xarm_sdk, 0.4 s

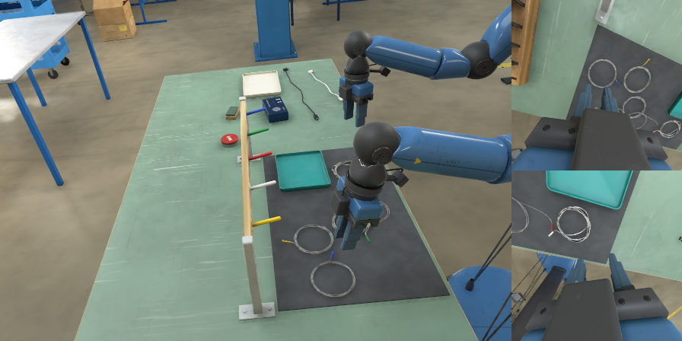R 607 -218 995, -1 0 -100, 53 -85 0, 45. L 679 284 1011, 19 2 -98, 31 -95 4, 22. Camera 755 860 1614, 12 -80 -59, -99 -8 -9
right.set_servo_cartesian([607.4, -218.3, 994.7, -179.8, 0.4, 31.9])
right.set_gripper_position(402)
left.set_servo_cartesian([679.4, 283.9, 1011.1, 177.8, -10.9, 18.4])
left.set_gripper_position(202)

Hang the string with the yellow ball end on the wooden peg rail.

right.set_servo_cartesian([647.9, -177.7, 1010.4, -179.9, 0.1, 42.4])
right.set_gripper_position(330)
left.set_servo_cartesian([683.7, 302.5, 1001.6, 179.8, -0.3, 19.9])
